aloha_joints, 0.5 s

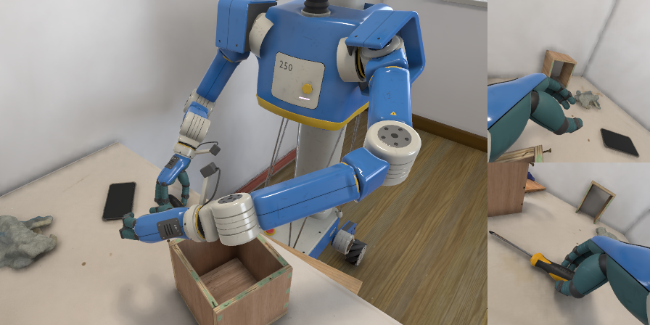R joints 10 30 -29 122 5 -75 59, 518 -124 742, 15 23 -96, 97 -20 11, 27, tips 16 25 124, 24 66 125, 6 67 125. L joints 68 41 -66 62 140 -38 3, 706 4 921, -27 -83 -49, -95 31 0, 30, tips 15 -24 125, 24 -69 125, 7 -69 125. Torso joints 517. Base. Camera 1004 483 1443, -64 -49 -59, -61 79 0
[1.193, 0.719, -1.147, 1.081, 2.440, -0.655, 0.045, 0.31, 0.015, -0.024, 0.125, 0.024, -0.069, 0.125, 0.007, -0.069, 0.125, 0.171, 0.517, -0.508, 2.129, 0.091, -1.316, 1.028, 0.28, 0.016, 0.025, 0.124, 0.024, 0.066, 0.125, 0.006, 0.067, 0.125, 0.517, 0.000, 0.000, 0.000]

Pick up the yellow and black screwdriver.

[1.193, 0.720, -1.147, 1.082, 2.439, -0.654, 0.046, 0.31, 0.016, -0.024, 0.125, 0.024, -0.069, 0.126, 0.007, -0.069, 0.126, 0.207, 0.527, -0.474, 2.205, 0.087, -1.387, 1.020, 0.12, 0.016, 0.040, 0.120, 0.023, 0.060, 0.123, 0.006, 0.059, 0.122, 0.517, 0.000, 0.000, 0.000]
